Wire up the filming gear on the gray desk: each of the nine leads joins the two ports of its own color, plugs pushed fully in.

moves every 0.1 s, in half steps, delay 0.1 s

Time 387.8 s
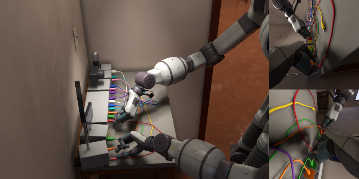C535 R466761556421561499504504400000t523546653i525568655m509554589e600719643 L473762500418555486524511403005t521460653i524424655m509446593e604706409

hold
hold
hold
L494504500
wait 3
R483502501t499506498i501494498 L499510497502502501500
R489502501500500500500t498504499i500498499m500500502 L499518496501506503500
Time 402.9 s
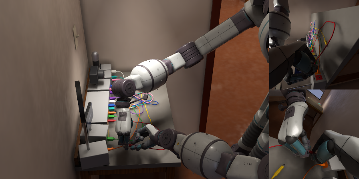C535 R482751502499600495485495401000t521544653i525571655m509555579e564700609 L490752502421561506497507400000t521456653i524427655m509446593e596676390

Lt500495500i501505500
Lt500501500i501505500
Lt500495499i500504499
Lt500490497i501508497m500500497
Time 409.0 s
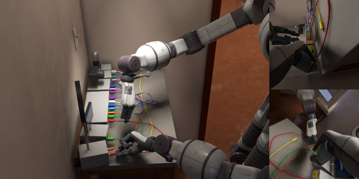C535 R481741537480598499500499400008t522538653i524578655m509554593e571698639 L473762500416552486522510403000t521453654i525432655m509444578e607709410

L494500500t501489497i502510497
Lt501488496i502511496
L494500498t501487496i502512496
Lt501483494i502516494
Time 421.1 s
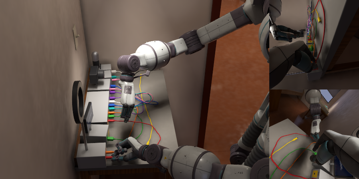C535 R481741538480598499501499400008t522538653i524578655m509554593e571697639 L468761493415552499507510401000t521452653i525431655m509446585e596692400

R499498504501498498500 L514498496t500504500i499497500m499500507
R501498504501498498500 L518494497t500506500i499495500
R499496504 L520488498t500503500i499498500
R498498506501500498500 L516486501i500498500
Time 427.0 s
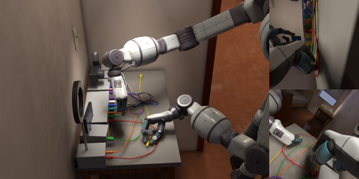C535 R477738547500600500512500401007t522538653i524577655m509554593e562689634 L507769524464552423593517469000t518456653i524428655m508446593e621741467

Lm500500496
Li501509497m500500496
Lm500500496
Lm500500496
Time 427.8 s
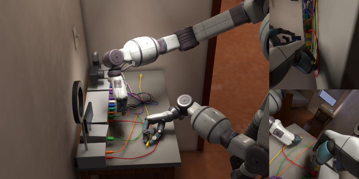C535 R477738547500600500512500401007t522538653i524577655m509554593e562689634 L507769524464552423593518469000t518455653i524429655m509445583e621741467

L500482500t503492498i501507498m500499497
L500478500t502495499i501504499m500499499
L500480500t501496499m500500501
L499480502i501504499m500500503
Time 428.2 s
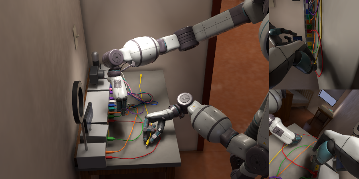C535 R477738547500600500512500401007t522538653i524577655m509554593e562689634 L507765524464552423593518468000t520455653i524429655m509445579e621741467

L496476505502506494500m500501503
L492472504504514489500i500504499m500500503
L489472503505520483500e480490464
L487474500507526479500t501495499i501505499
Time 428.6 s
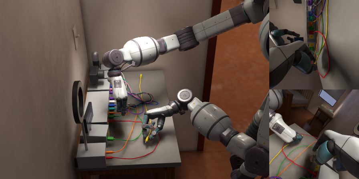C535 R477738547500600500512500401007t522538653i524577655m509554593e562689634 L506760525462555425592514464000t519455653i525429655m509445582e620740466

L483474501508528475500t501494499i501506498m500500499
L483476501508528475500t501493498i501507497m500500498
L483478501505530477500t501492497i501508497m500500497
L482482503503532478500t501491497m500499497
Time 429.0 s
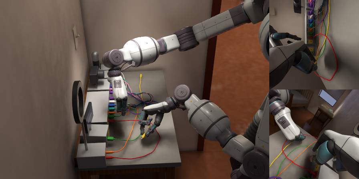C535 R477738547500600500512500401007t522538653i524577655m509554593e562689634 L502755526459564436585501447000t519455653i525430655m509445582e614737457

L480482502503532478500i501509497
L480484502502532480500
R501502496498502499500 L480488502500534485500m500500499
R500502492498504499500 L480494502499536491500
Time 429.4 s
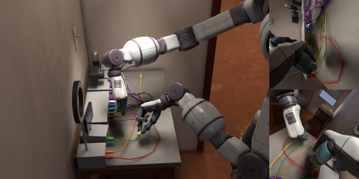C535 R477738547500600500512500401007t522538653i524577655m509554593e562689634 L499752527455572446569490429000t519455653i524430654m509444580e605732448

R502502486498508499500 L482496503499538496500
R502502480497510501500 L482498503500538500500
R503506476496512501500 L483502501502536507500
R505506472496514501500 L484506499505536512500
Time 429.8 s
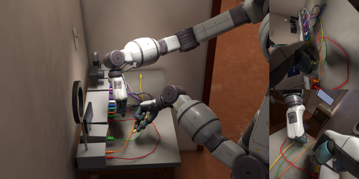C535 R477739544500600498507498400007t522538653i524577655m509554593e563691633 L494750529445572459547486413000t519455653i524430654m509444579e598724436

R503506470496516501500 L484506497508536515500
R504504468496516501500 L484506497509534518500
R504506468496516501500 L486508498511532518500
R505506470496514501500e507510498 L488508498513532519500
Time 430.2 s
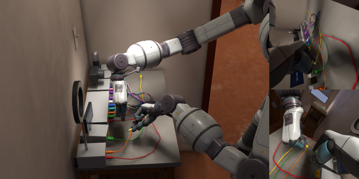C535 R478740538500600495496495400007t522538653i524577655m509554593e565694632 L490751529429567477525493403000t519455653i524430654m509444579e597716424

R503504476496514501500 L487508496517530520500
R502502480497512501500 L485508495517528520500t500491498
R503506484498508499500 L489510496514524517500
R501504490498504499500 L490506497511518512500
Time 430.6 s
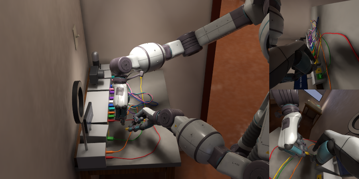C535 R478741532499600493486493401007t522538653i524577655m509554593e567696631 L487751530418557500503505400000t519455653i524430654m509444579e597708413

L494504498506510506500
R501500498 Lt501493498i501508498
Lt502496499i501505499
Lt502497499i501504499m500501502
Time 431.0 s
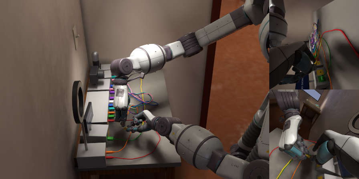C535 R478741531499600492484492402007t522538653i524577655m509554593e567697631 L485752530415552510495510401000t518455653i524430655m509444579e596704410

Lm500501503
R500504500 Lm500501504
R499512502500498500500
R499524502500496500500
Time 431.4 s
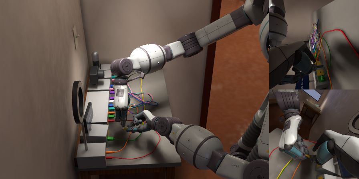C535 R478741531499600492484492402007t522538653i524577655m509554593e567697631 L485752530415552510495510401000t519456653i525429655m509445582e596704410

R501532503500494500500
R502534501
R500530500
R500524500500498500500
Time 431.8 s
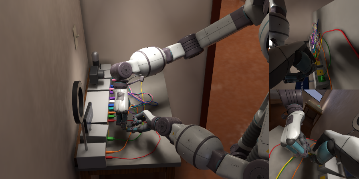C535 R479747531500600492487492401007t522538653i524577655m509554593e568699629 L485752530415552510495510401000t519456653i525429655m509445583e596704410

R500514500
R500510500
hold
hold
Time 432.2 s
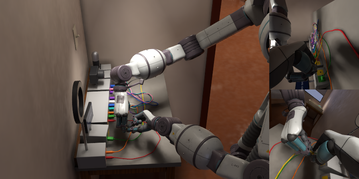C535 R478751531500600492488492401007t522538653i524578655m509554593e568700628 L485752530415552510495510401000t520456653i525429655m509445583e596704410

Rt500502500i500498500
Rt500505500i501495500
Rt500505500i501494500
Rt500505500i501494500
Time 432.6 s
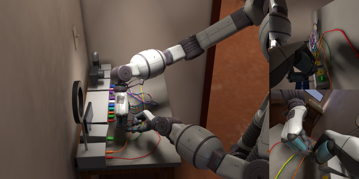C535 R478751531500600492488492401003t522541653i524576655m509554593e568700628 L486752530415552510495510401000t520455653i525429655m509445583e596704410

Rt500505500i501493500 Lt500496499
Rt500505500i501492500 Lt500495499i501506498
Rt500502499i501494498 Lt499494499i501507498m500500499
Rt500506497i501491496m500500497 Lt499494498i501508497m500499497
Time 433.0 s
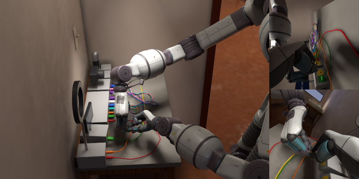C535 R478751531500600492488492401000t522544654i524573657m509554593e568700628 L486752530415552510495510401000t520454653i525429655m509445583e596704410

Rt501510496i502488495m500499496 Lt499493498i501509497
Ri502489496m500499496 Lt500493498i501510497m500499497
Rm500500496
Rm500500496
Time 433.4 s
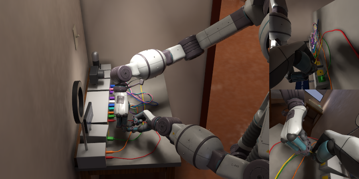C535 R478751531500600492488492401000t522545653i524572655m509553589e568700628 L486752530415552510495510401000t519454653i524429655m509444580e596704410

Rm500500496
Rm500500496
hold
Rm500500496 Lt500494498i502507497
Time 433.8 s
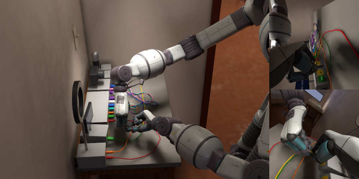C535 R478751531500600492488492401000t522545653i524572655m509554583e568700628 L486752530415552510495510401000t519454653i524429655m509444579e596704410

Lt500498499i501502499
Lt500501500i499500500
Rm500502498 Li499500500
Lt500502500
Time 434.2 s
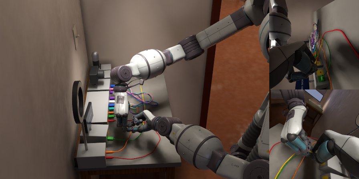C535 R478751531500600492488492401000t522545653i524572655m509554580e568700628 L486752530415552510495510401000t519454653i524427655m509444579e596704410

Li500500499
Lt499505500i500498499
Lt499505501i500497500
L500500500t499505501
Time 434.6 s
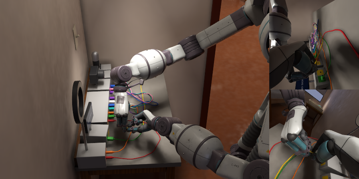C535 R478751531500600492488492401000t522545653i524572655m509556579e568700628 L486752530415552510495510401000t520455652i524426654m509444579e596704410

L506500500501498498500t499505501i500500501
L512502502501496498500t498504501i500501500
L514502502499496497500t499501500m500500502
L512502502t501499500m500502505
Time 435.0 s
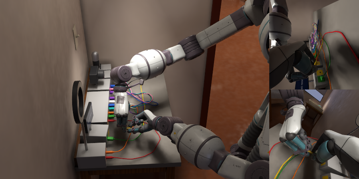C535 R479751531500600492488492401000t522545653i525571655m509556579e568700628 L488752530416554508497510401005t519460653i524425655m509444579e598705411

L506500502501498498500t502498500m500504507
Lt502499500m500500506
Lm500500504
Lt501500500m500501504
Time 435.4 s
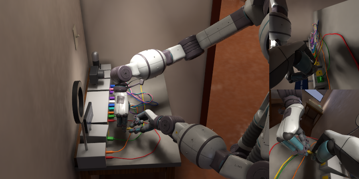C535 R479751531500600492488492401000t522545653i525571655m509556579e568700628 L488752530416554508498511401002t520459653i524426655m509446586e599706411

Lm500501504
L501502503
L501504504t501498500i500501500m500498503
Lt500495500i500504500
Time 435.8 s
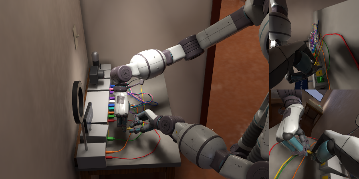C535 R479751531500600492488492401000t522545653i525571655m509556579e568700628 L488753531416554508498511401002t521459653i524426655m509447591e599706411

Lt500495500i500504500
Lt500495500i500505500
Lt500495500i500505500
Lt500501500i501505500
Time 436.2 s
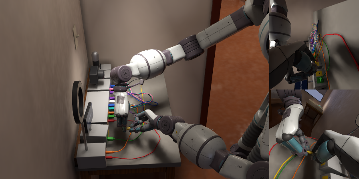C535 R478751531500600492488492401000t521545653i525571655m509556579e568700628 L488753531416554508498511401000t521454653i524430655m509446592e599707412

Lt500496499i501504499
L500500500t501491497i502508497m500500497
Lt501487496i502510496m500501496
Lm500500496
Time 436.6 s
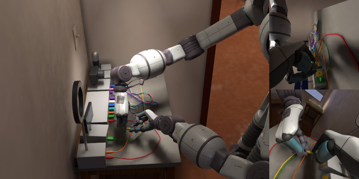C535 R479751531500600492488492401000t521545653i525571655m509556579e568700628 L488753531416554508498511401000t522453653i525432655m509445591e599707412

Lm500500496
Lm500500496
Lm500500496
Rt502507498i501492498
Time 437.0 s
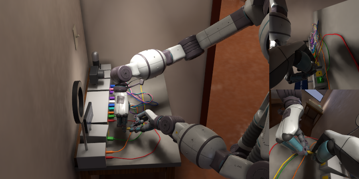C535 R479751531500600492488492401000t521545653i525571655m509556579e568700628 L488753531416554508498511401000t522453653i525432655m509446585e599707412

Rt500502499i500497499 Lm500500496
Rt500499500i500501500
Lm500500496
Ri500501500
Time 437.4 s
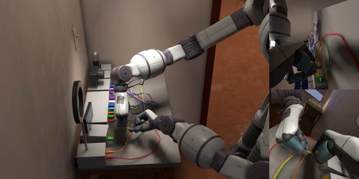C535 R479751531500600492488492401001t521543653i524572655m509556579e568700628 L488753531416554508498511401000t522453653i525432655m509446581e599707412

Rt500499500i500501500 Lm500499498
Rt500497500i500503500
Rt500497500i500504500
Ri499502500
